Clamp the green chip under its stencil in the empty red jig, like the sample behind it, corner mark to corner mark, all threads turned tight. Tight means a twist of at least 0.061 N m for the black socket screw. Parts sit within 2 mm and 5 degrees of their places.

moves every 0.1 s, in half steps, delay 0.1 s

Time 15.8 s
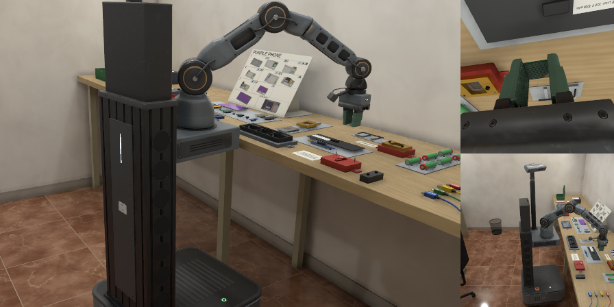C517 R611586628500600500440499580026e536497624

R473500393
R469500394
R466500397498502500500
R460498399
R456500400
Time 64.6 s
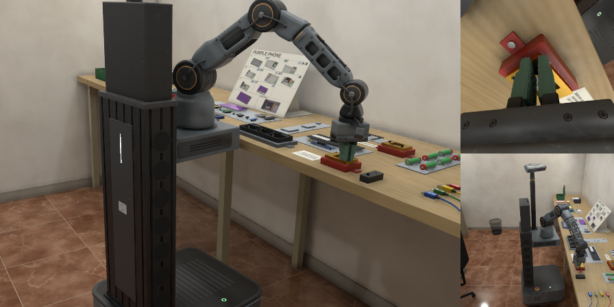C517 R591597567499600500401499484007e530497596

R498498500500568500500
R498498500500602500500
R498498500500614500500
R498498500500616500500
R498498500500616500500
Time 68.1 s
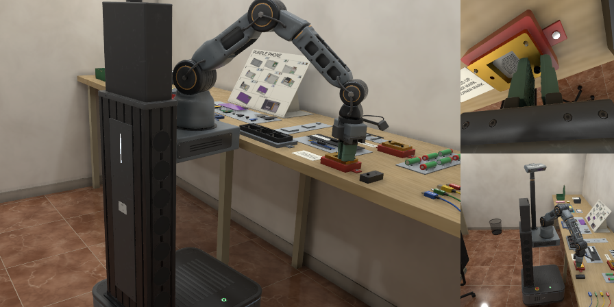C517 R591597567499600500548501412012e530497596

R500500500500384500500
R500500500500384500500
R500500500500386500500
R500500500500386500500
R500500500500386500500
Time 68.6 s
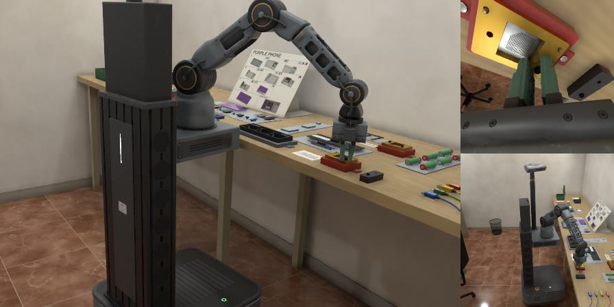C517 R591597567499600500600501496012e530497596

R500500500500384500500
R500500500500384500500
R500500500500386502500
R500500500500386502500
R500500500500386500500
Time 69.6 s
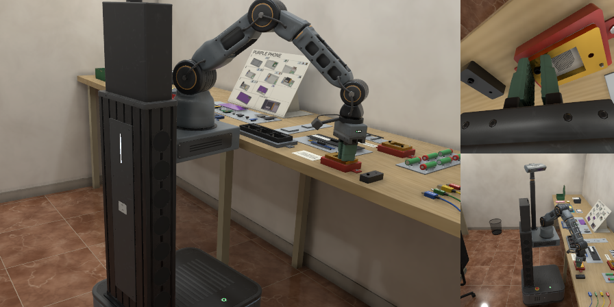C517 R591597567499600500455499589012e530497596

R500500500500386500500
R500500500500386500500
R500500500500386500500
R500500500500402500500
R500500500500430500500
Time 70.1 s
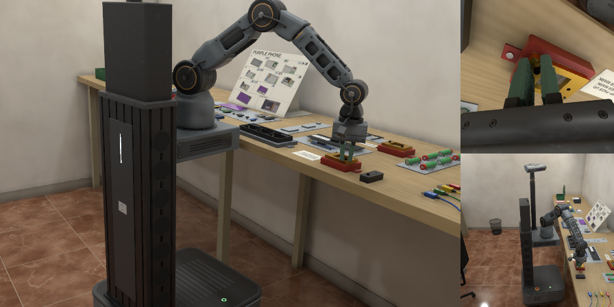C517 R591597567499600500400499509012e530497596

R500500500500460500500
hold
hold
R498500500500500500500
hold
hold
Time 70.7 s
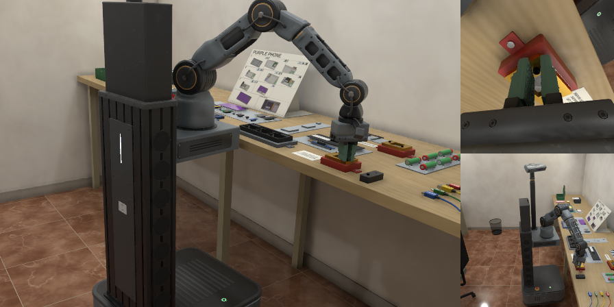C517 R591597567499600500401499483012e530497596

R500500500500500500488
hold
hold
hold
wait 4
R498500499500526500500
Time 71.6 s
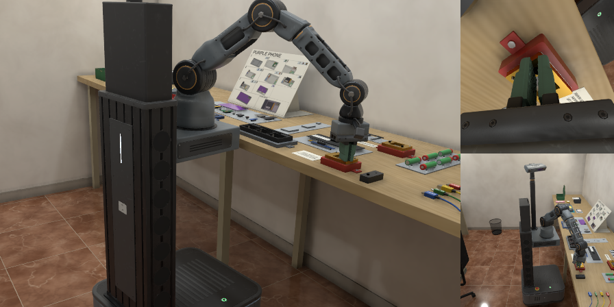C517 R591597567499600500401499483007e530497596

R498500499500570500500
R498500499500602500500
R498500499500614500500
R498498499500616500500
R498498499500616500500
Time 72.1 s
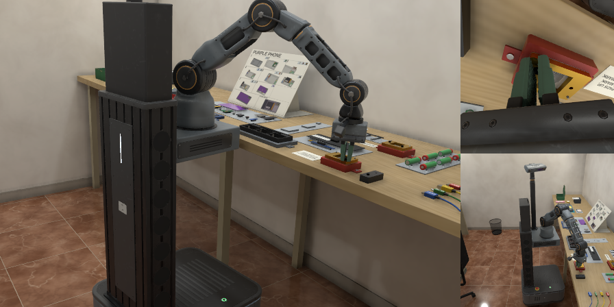C517 R591597567499600500415499553007e530497596

R498498499500616500500
R498498499500616500500
R498498499500616500500
R498498499500616500500
R498498499500616500500
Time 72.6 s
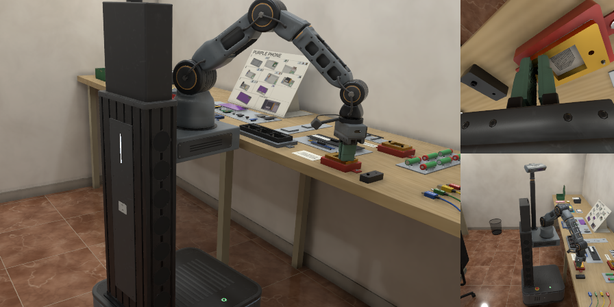C517 R591597567499600500502500600007e530497596

R498498499500616500500
R498498500500616500500
R498498500500616500500
R498498500500616500500
R498498500500616500500
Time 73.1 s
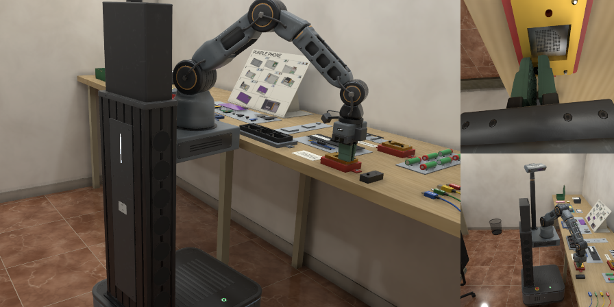C517 R591597567499600500587501549007e530497596

R498498500500616500500
R498498500500616500500
R498498500500616500500
R498498500500616500500
R498498500500616498500
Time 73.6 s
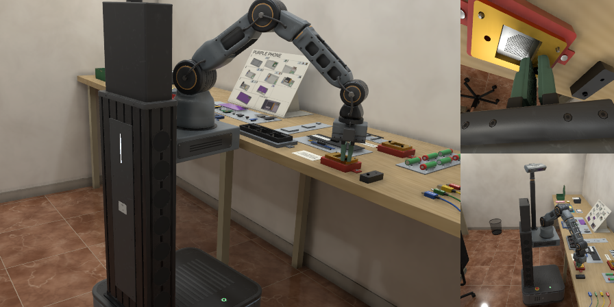C517 R591597567499600500587501450007e530497596

R498498500500616498500
R498498500500616500500
R498498500500616500500
R498498500500600500500
R498498500500572500500
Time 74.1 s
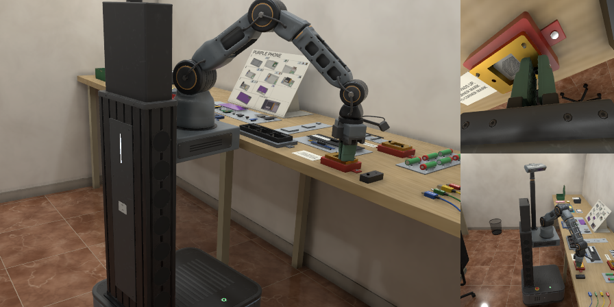C517 R591597567499600500503500400007e530497596

R498498500500542500510
R498498500500518500505
hold
hold
hold
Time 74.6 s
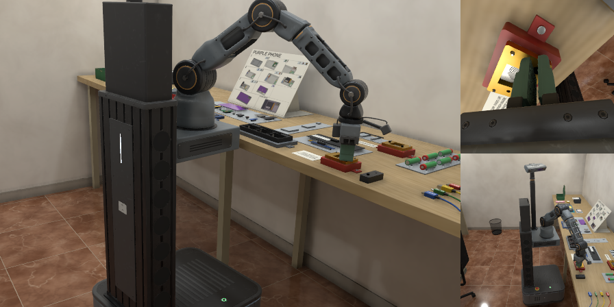C517 R591597567499600500477500403014e530497596

hold
R500500500500476500500
R500500500500432500500
R500500500500398500500
R500500500500386500500
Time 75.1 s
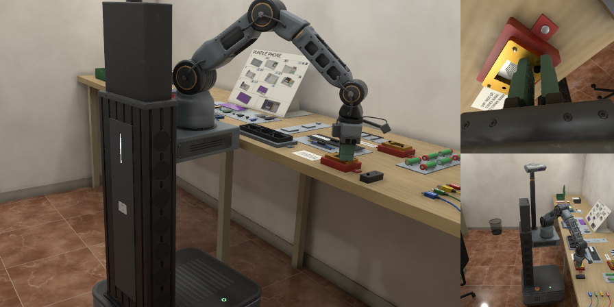C517 R591597567499600500508500400012e529497596

R500500500500386500500
R500500500500386500500
R500500500500384500500
R500500500500384500500
R500500500500386500500
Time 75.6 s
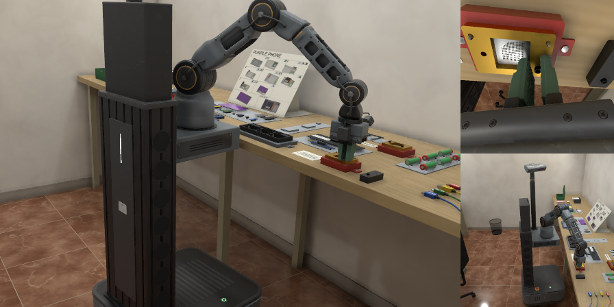C517 R591597567500600500590500457012e529497596

R500500500500386502500
R500500500500386502500
R500500500500386500500
R500498500500386500500
R500498500500386500500
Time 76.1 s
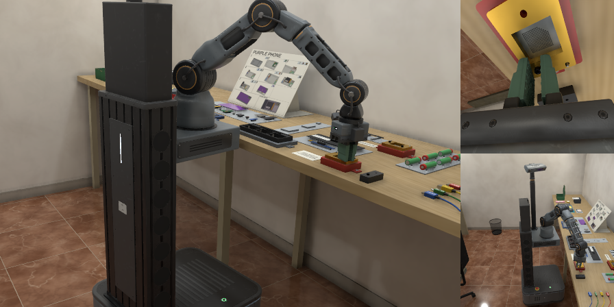C517 R591597567499600501584500555012e530497596

R500500500500384500500
R500500500500384500500
R500500500500386500500
R500500500500386500500
R500500500500386500500
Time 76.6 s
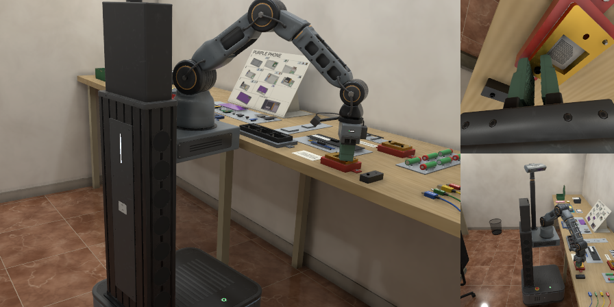C517 R591597567499600500495500600012e530497596

R500500500500386500500
R500500500500384500500
R500500500500384500500
R500500500498386500500
R500500500498386500500
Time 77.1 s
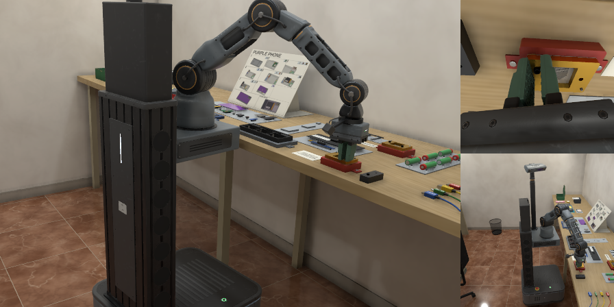C517 R591597567499600500412499547012e530497596

R500500500500402500500
R500500500500430500500
R500500500500462500500
R500500500500484500500
hold
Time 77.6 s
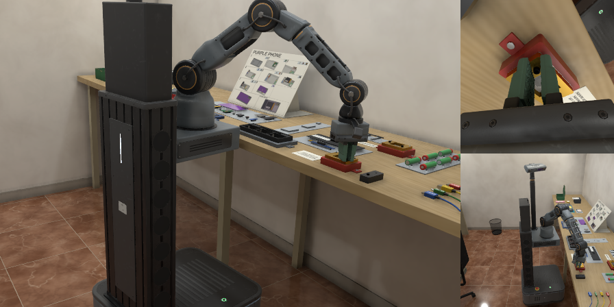C517 R591597567499600500401499484012e530497596

hold
hold
R500500500500500500488
hold
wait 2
R498498500
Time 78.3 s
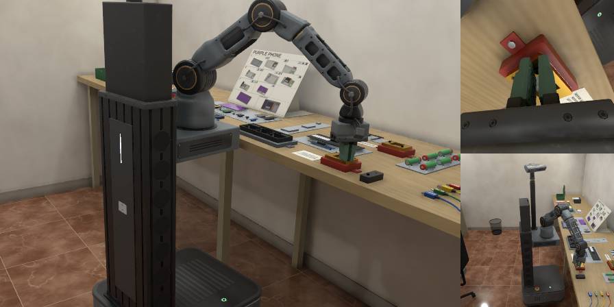C517 R591597567499600500401499483007e530497596

hold
R498498500500526500500
R498498500500570500500
R498498500500602500500
R498498500500614500500
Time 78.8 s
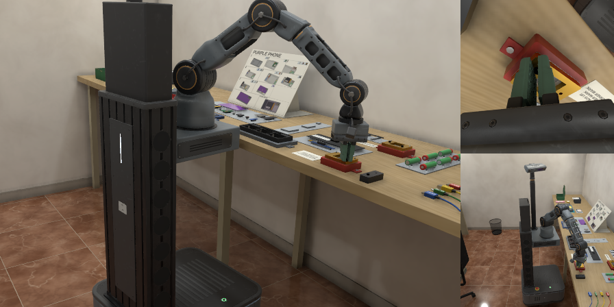C517 R591597567499600500403499525007e530497596

R498498500500614500500
R498498500500614500500
R498498500500614500500
R500498500500616500500
R500498500500616500500
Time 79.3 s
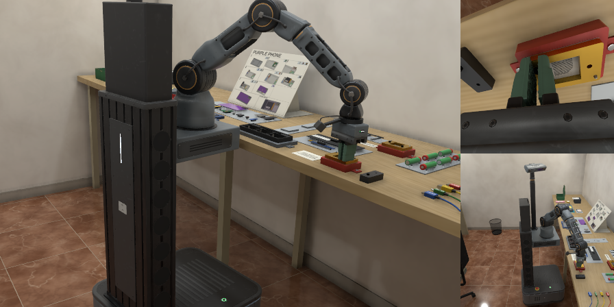C517 R591597567499600500472500596007e530497596

R500498500500614500500
R500498500500614500500
R500498500500614500500
R500498500500614498500
R500498500500616498500
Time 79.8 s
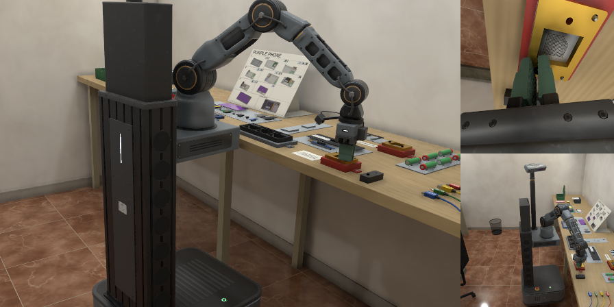C517 R591597567499600500568501573007e530497596

R500498500500616500500
R500498500500614500500
R500498498500614500500
R500498498500614500500
R498498499500614500500
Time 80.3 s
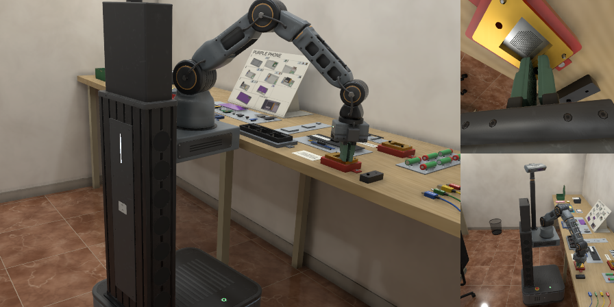C517 R591597567499600501598501479007e530497596

R498498499500616498500
R498498499498616500500
R498498499500616500500
R498498499500616500500
R500498500500614500500
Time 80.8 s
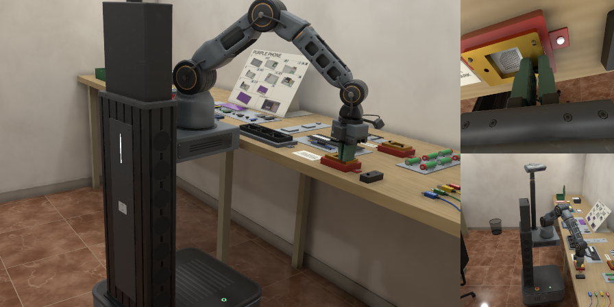C517 R591597567499600501531501405007e529497596

R500498502498598500500
R502498500498570500500
R502498500500540500510
R500498500500516500505
R500498500500504498500
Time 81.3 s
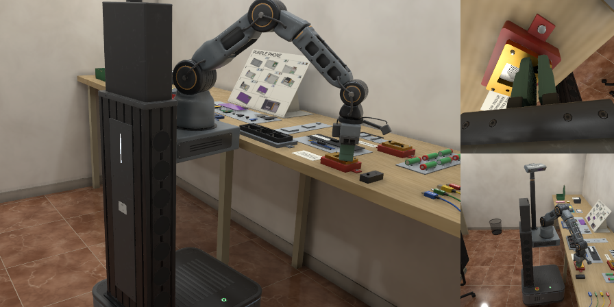C517 R591597567499600500477500403011e530497596

hold
hold
hold
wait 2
R500482500
R501468498500494500528
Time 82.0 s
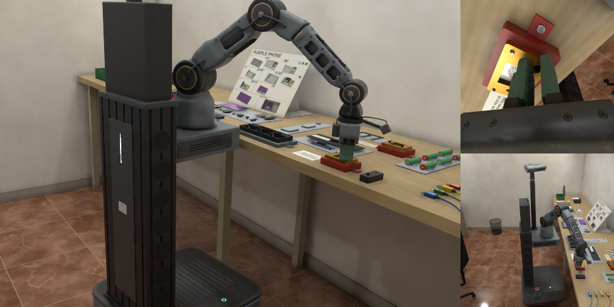C517 R591597567499600500477500403012e529496596

R504466493500472500500
R507480486500450502500
R510490483500434502500
R510498481500428500500
R512500481500426500500
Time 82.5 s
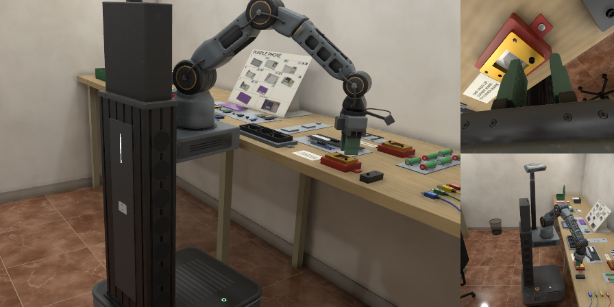C517 R593591564499600500515500401039e529496596

R512500481500426500500
R512500481500426500500
R509500479500426500500
R511500479500426500500
R511500479500426500500
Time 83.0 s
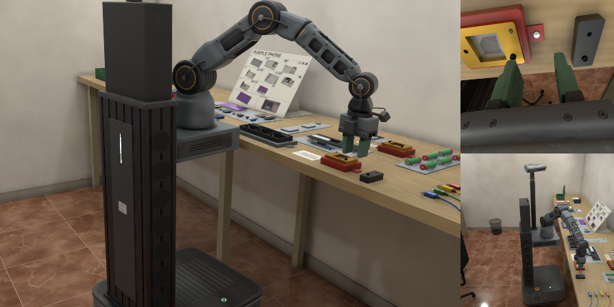C517 R595591559499600500573501432040e531500593

R509500479500426500500
R509500479500426500500
R509500479500426500500
R511500479500426500500
R509500479500426500500
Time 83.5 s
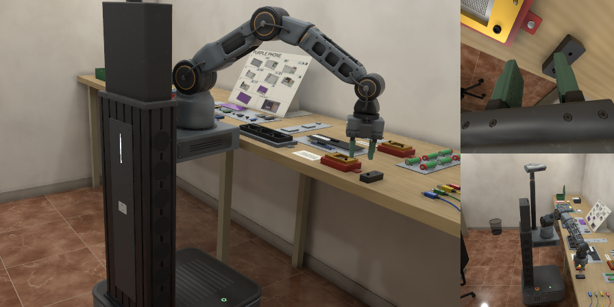C517 R598591553499600500600501492040e532504590

R509500479500424500500
R509500479500424500500
R509500479500426500500
R509500479500426500500
R509500477500426500500
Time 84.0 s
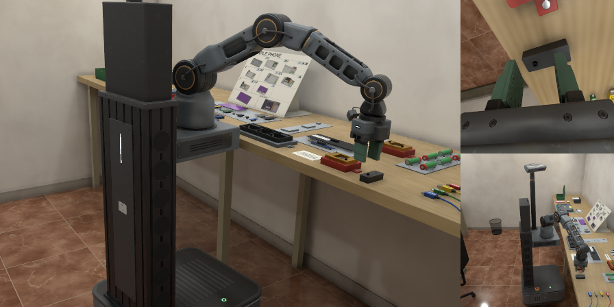C517 R601591548499600501582500557040e534509587

R507498480500432500500
R506500482500440500500
R505500486498454500500
R504500491500470500500
R501500498500486500500
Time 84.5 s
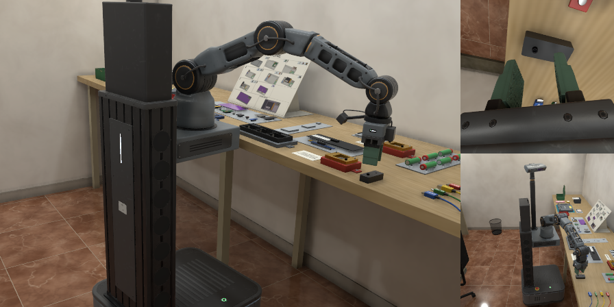C517 R602591543499600500543500590040e535513585

hold
hold
R502498500
hold
R500500500
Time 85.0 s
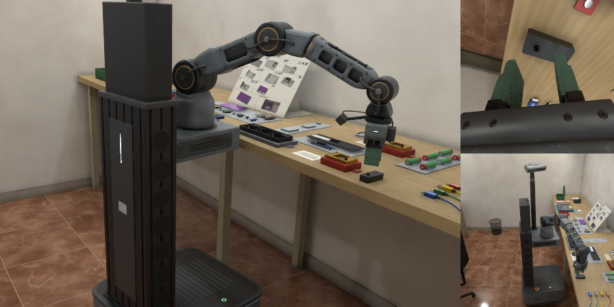C517 R603591543499600500539500592040e535513585

R500502500500500500477
R502510500
R506520499500498500500
R508528498500496500500
R508530498
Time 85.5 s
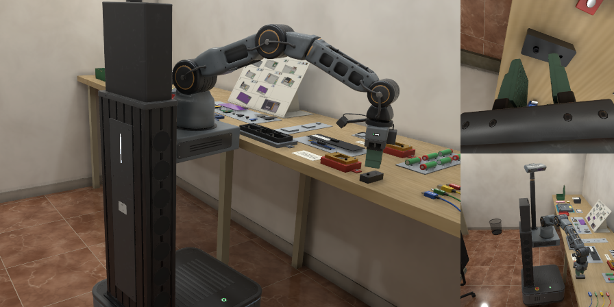C517 R603595542499600500538500592020e536516584

R506524499
R502520500
R500516500
R500516500
hold
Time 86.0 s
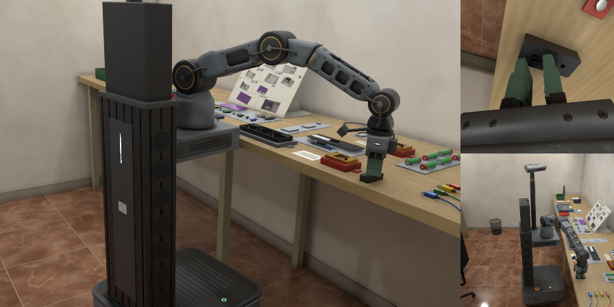C517 R604600542499600500538500593017e537520583

hold
hold
R500500500500498500483
hold
hold
hold
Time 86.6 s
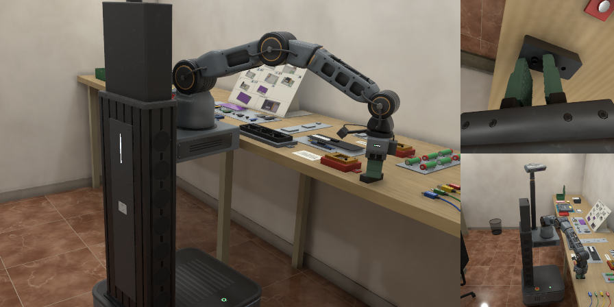C517 R604600542499600500537500593017e538520583

hold
hold
hold
hold
R500492500
R500478500
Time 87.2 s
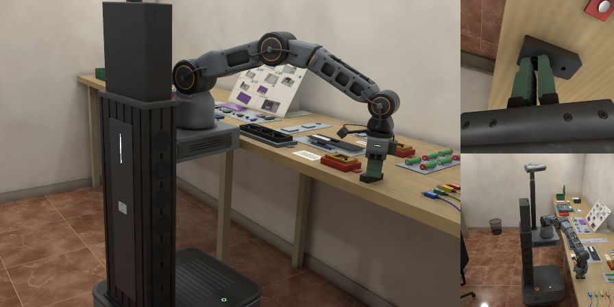C517 R604600542499600500537500593007e537520583

R500466500
R500464500
R500474500
R500486500
hold
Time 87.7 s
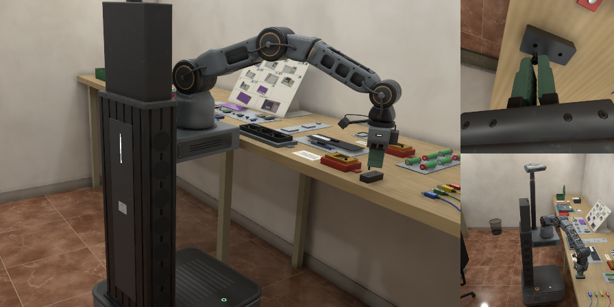C517 R604593542499600500537500593007e536516584

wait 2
R499488504
R495478514
R488478540
R480488567
R473496587
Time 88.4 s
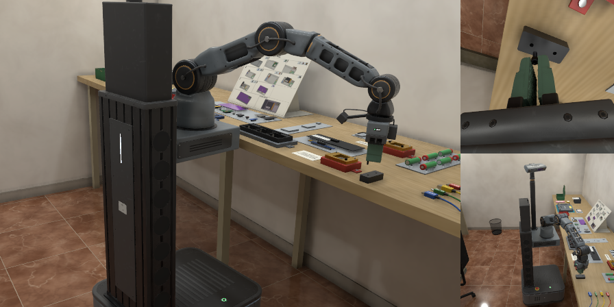C517 R602589547499600500537500593007e534508589

R466498593
R462500594
R459500591
R459502583
R462506570
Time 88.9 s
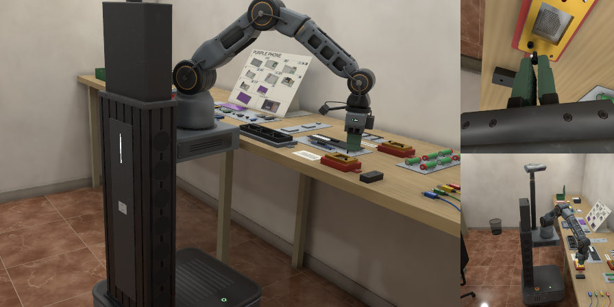C517 R593589571499600500537500593007e527492600

R474514544
R488520519
R498514507
hold
hold
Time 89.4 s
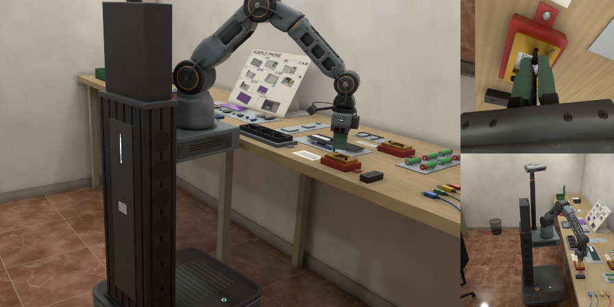C517 R588592579499600500537500593007e526491603

hold
R500506498500502498500
R500510498
R500512500500500500500
R500508500
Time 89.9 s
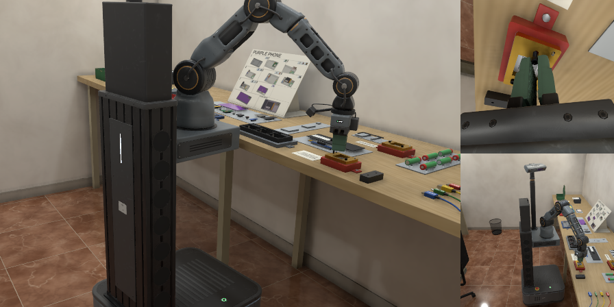C517 R588594579499600500538500593007e527491603

R500506500
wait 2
R500502500
R500498500
R500494500
R500490500
hold
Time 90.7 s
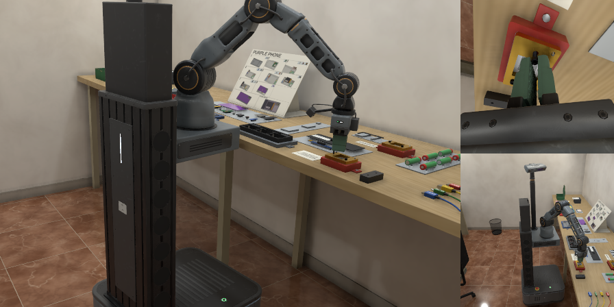C517 R588593579499600500537500593007e526491603

hold
hold
R500504500
R502508500
R502510500
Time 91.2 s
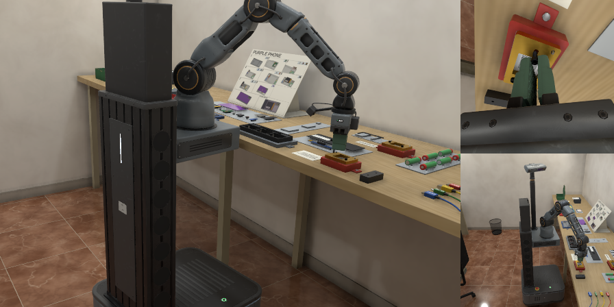C517 R588593579499600500537500593007e526491603

R500508500
hold
R500502500
hold
hold
R500508500
